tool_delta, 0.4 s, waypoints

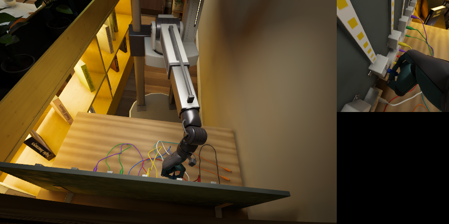R 95 744 183, 25 83 -50, -95 31 4, 0, tips 18 37 104, 19 56 102, 7 33 70, -8 29 64, -17 31 56. Base. Camera 899, 8 81 58, 100 -9 0

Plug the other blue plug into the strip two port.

R507500505500499500500t505527478i506479482m500500500r500500500l501499501 B500500500
